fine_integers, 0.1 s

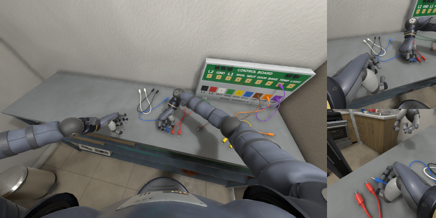R 433 -34 1, -55 -13 -82, -23 97 0, 1, tips 19 34 106, 18 57 108, 7 44 65, -10 41 58, -21 41 52. L 411 182 90, -10 -57 -82, -98 18 0, 13, tips 17 -27 107, 17 -67 107, 7 -44 74, -10 -40 66, -22 -39 60. Base. Head -2 52. Camera 125 -2 595, 62 -2 -79, -3 -100 0
43316,-3379,66,2974,-25218,957,109,1852,3416,10637,1838,5674,10827,668,4376,6457,-952,4079,5820,-2137,4099,5222,41124,18221,8993,16761,-20159,5307,1304,1684,-2730,10668,1732,-6708,10720,653,-4359,7405,-1003,-4024,6617,-2165,-3923,5973,0,0,0,-334,9034

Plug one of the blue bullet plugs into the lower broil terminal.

43395,-3342,1038,2965,-25209,932,0,2099,6007,8843,2385,3238,8930,668,4470,6312,-1052,4177,5673,-2137,4196,5075,41135,18192,9001,16762,-20160,5303,1340,1682,-2737,10666,1797,-6742,10729,653,-4364,7419,-1007,-4040,6622,-2118,-3932,5916,1,-1,1,-334,9034
